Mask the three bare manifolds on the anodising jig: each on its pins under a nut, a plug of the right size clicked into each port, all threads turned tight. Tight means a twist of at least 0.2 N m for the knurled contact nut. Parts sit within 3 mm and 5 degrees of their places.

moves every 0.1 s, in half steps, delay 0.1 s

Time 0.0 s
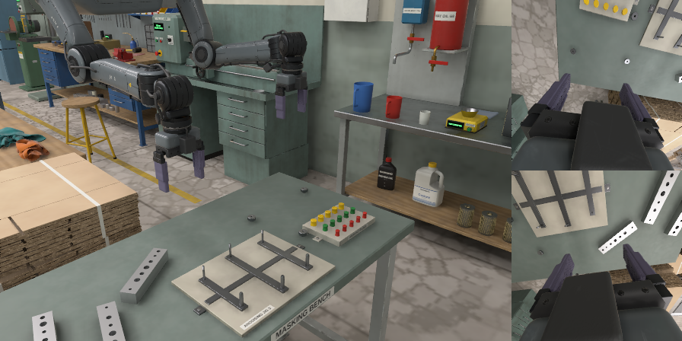C524 R453607483500600500430500428094e387545544 L527594584500600500430500428094e458553637

hold
B500499503
B499497512
B498494525
B498492537
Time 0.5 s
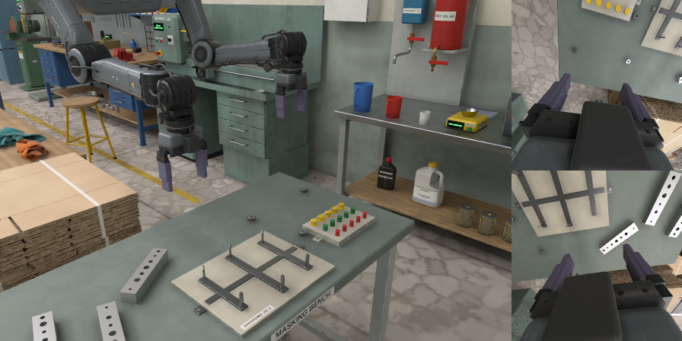C524 R456607484500600500432500426094e388545544 L527594587501600500432500427094e458553638

B497489547
B496487556
B496485563
B496484569
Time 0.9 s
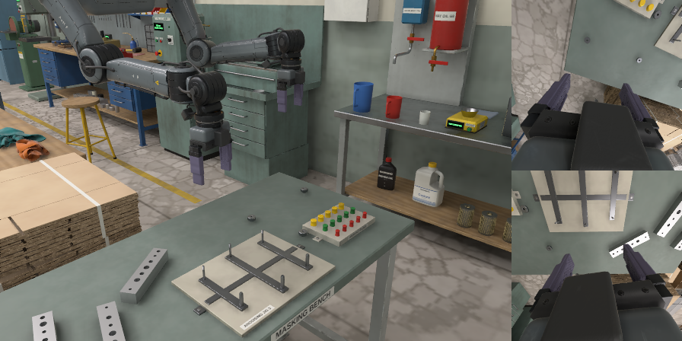C524 R473607495500600500445500417094e396545543 L528594608501600500444500417094e452553646

B496483573
B496483575
B496483574
B496483572
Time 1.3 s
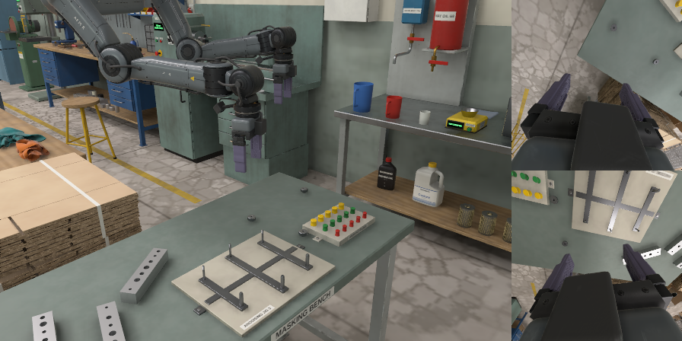C524 R496607514500600500465500406094e409545543 L523594637501600500465500406094e440553656

B496484567
B496486561
B497487554
B498490544
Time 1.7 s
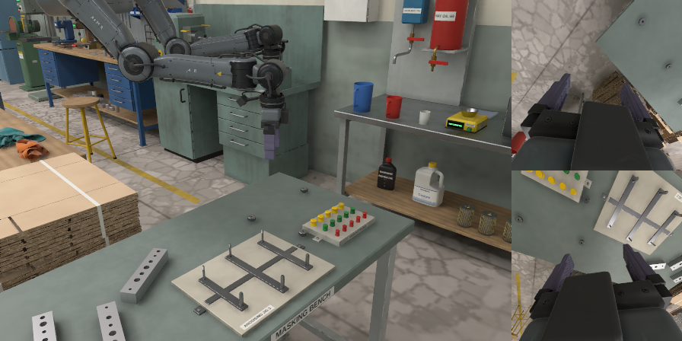C524 R511607535500600500485500401094e420545547 L512594661501600500484500401094e427553663

B498492533
B498495521
B499498510
hold
